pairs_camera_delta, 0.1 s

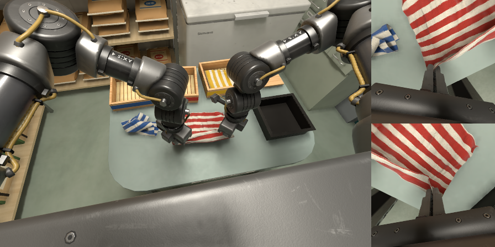R 155 33 649, 0 49 87, 55 -73 41, 3. L -37 63 632, 0 49 87, 81 52 -29, 3. Camera 682, 0 -49 -87

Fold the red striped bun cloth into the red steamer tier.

R: position x=+2 y=+13 z=-2 rotation rx=+0.0 ry=-0.2 rz=-0.4 grip=-3 | L: position x=+2 y=+14 z=-2 rotation rx=+0.0 ry=+0.3 rz=+0.4 grip=+2
